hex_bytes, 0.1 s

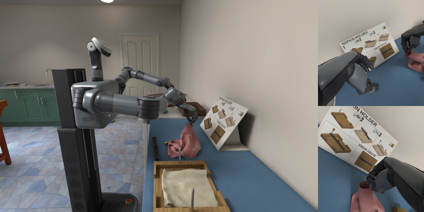R 205 346 949, 10 99 -1, 99 -10 -13, 0, tips 16 46 121, 24 55 124, 6 55 124, -13 49 121. L 155 287 1182, 4 94 -33, -98 10 19, 44, tips 17 -17 124, 26 -77 124, 6 -77 124, -15 -77 121. Base. Camera 502, 0 25 97, 100 0 0

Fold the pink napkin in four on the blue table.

7978786ED7908057E7FFF8008008008008008008008008008008008008387E27E47FF82680B8A5800800800800800800800800800800800800800800800
